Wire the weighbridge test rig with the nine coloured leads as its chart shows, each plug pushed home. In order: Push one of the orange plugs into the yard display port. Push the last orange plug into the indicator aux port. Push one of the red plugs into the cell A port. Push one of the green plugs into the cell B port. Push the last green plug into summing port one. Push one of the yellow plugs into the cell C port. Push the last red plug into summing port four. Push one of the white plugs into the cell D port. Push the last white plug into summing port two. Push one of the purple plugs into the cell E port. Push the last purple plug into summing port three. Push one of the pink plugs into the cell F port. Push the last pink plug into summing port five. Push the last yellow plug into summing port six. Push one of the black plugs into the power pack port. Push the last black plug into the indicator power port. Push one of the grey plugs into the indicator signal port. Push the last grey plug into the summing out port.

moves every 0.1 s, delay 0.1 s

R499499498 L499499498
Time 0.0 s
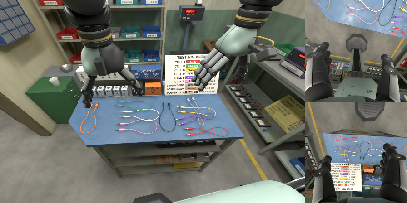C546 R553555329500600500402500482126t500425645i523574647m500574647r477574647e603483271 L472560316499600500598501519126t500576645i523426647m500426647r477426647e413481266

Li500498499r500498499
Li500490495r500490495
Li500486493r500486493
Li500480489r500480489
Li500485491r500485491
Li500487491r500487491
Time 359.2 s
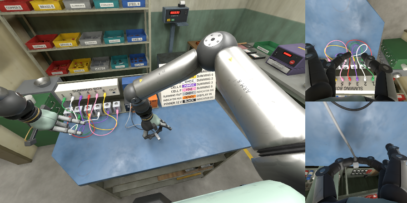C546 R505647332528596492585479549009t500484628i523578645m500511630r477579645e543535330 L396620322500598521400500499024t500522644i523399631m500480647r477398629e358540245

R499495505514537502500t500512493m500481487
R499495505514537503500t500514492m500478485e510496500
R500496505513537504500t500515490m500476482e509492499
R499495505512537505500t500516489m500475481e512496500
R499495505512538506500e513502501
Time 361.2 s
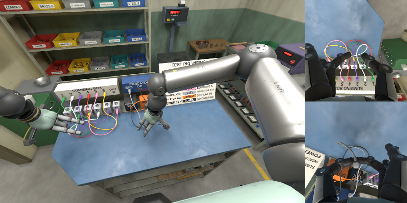C546 R500639346492596525424510436008t500485628i523577645m500511630r477579645e574543331 L396620322500598521400500499024t500522644i523399631m500480647r477398629e358540245

R499496504500531513500e510506498 Le501500503
R500497503500526512500e508509499
R500496503500519509500
R501499500500509504500
R501499500500502501500t500514491m500477484
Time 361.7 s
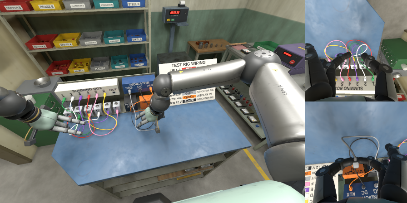C546 R500638348486594531403492479008t500485628i523577645m500511630r477579645e579547330 L396620322500598521400500499024t500522644i523399631m500480647r477398629e358540245

Rt500511493i500498501m500482488r500499500
R501500499t500508496i500496502m500487493r500498501
Rt500507496i500498501m500488493r500499500
Ri500501500r500499500
hold
R501500499
hold
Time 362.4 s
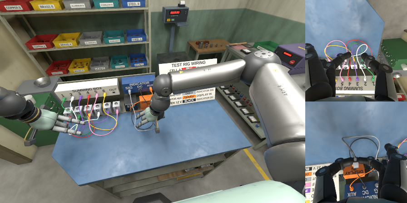C546 R500638348486594531402492479009t500484628i523577646m500511630r477577645e579547330 L396620322500598521400500499024t500522644i523399631m500480647r477398629e358540245

hold
R501499499
hold
B500507500
B499519500
B499532500
B498543500
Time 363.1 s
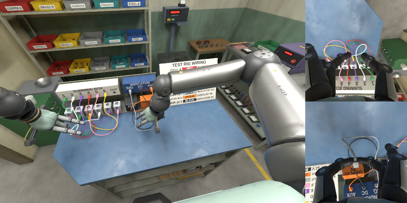C546 R499638348485594531403491479009t500484628i523577645m500511630r477577645e577547329 L395620321499598521400500499024t500522644i523399631m500480647r477398629e356540244

B498551500
B497556500
B497558501
B498554500
B498548500
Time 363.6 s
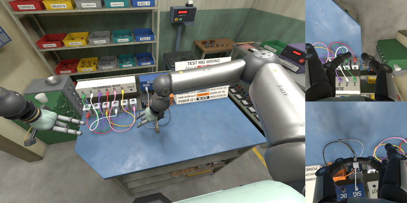C546 R500638348486594531402492479009t500484628i523577645m500511630r477577645e579547330 L396620322500598521400500499024t500522644i523399631m500480647r477398629e359540245

B498541500
B499529500
B500516500
hold
hold
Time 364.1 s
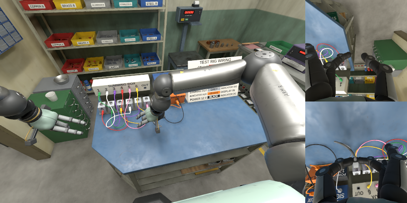C546 R501638349486594531402493479009t500484628i523577645m500511630r477577645e581547330 L397621322500598521400501499024t500522644i523399631m500480647r477398629e360540246

hold
hold
hold
hold
hold
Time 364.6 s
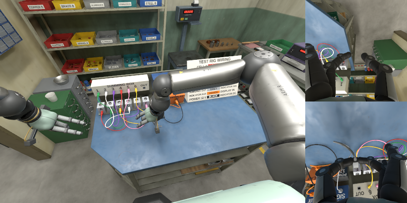C546 R499638348486594531403492479009t500484628i523577645m500511630r477577645e578547330 L395620322500598521400500499024t500522644i523399631m500480647r477398629e358540245

hold
hold
hold
hold
R497494513
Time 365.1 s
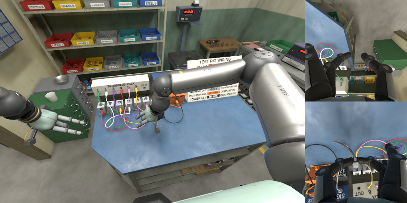C546 R500638348486594531403492479009t500484628i523577645m500511630r477577645e579547330 L396620322500598521400500499024t500522644i523399631m500480647r477398629e358540245

R495489528
R494486539
R494485544500501500500
R493483547e486490502 L501499499
R492483549
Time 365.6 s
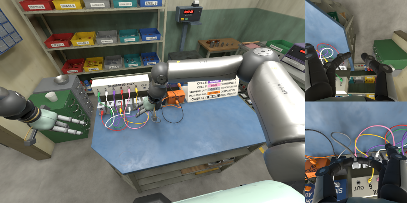C546 R497633364486594531402492480009t500484628i523577645m500511630r477577645e576545330 L396620322500598521400500499024t500522644i523399631m500480647r477398629e358540245

R492485548
R493491543500501501500t500508495i500501500m500487492
R495499534
R497507526
R498512519i500499500m500488493
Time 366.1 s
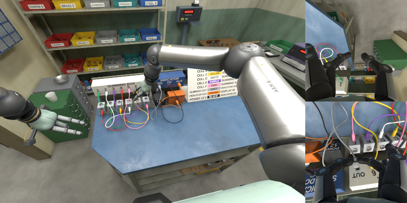C546 R493627388486594530402492481009t500484628i523578645m500511630r477577645e566543332 L396620322500598521400500499024t500522644i523399631m500480647r477398629e358540244

R499512513t500507496
R500506506
hold
R501499499501500500500t500508496m500487493
hold
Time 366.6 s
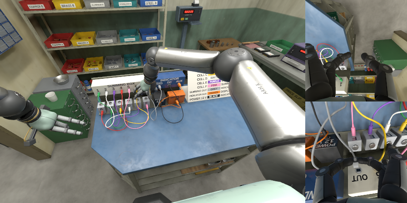C546 R492632395486594530402492481009t500484628i523577645m500511630r477577645e561546332 L396620321500598521400500499024t500522644i523399631m500480647r477398629e358540244

hold
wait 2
R501499498
hold
R501498499
hold
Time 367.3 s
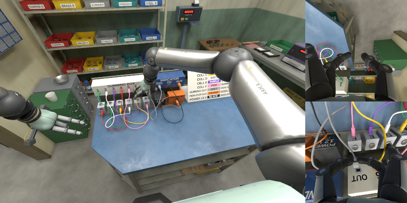C546 R492632395486594531402492481009t500484628i523577645m500510630r477577645e561546332 L396620321500598521400500499024t500522644i523399631m500480647r477398629e358540244

R501499499
hold
R499499501500500499500
R495498506501500497500
R494498507502500496500
hold
